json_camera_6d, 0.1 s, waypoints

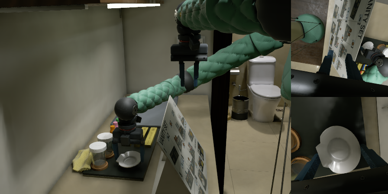R -64 241 1115, 4 95 32, 97 3 -23, 95. L 140 -47 901, 4 95 31, -98 -2 20, 30. Base. Camera 620, -4 -95 -31
{"right": {"position": [-0.064, 0.241, 1.115], "rotation": [0.228, -0.318, 0.920, 0.973, 0.033, -0.230], "gripper": 0.095}, "left": {"position": [0.140, -0.047, 0.901], "rotation": [-0.198, 0.308, -0.930, -0.979, -0.020, 0.202], "gripper": 0.030}, "base": [0.000, 0.000, 0.000]}

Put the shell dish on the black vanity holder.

{"right": {"position": [-0.063, 0.247, 1.117], "rotation": [0.218, -0.316, 0.923, 0.975, 0.033, -0.219], "gripper": 0.087}, "left": {"position": [0.140, -0.047, 0.900], "rotation": [-0.196, 0.304, -0.932, -0.980, -0.027, 0.198], "gripper": 0.030}, "base": [0.000, 0.000, 0.000]}
